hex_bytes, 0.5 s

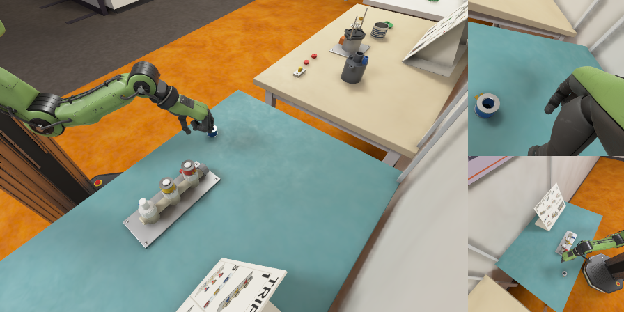R -129 537 545, 0 100 0, 100 0 4, 32, tips 15 14 124, 15 79 125, 6 44 74, -10 40 66. Base. Camera 641, -3 77 63, 100 4 0

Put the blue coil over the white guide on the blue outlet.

BC195795E7FE80157FAB0800800800800800800800800800800800800800800800
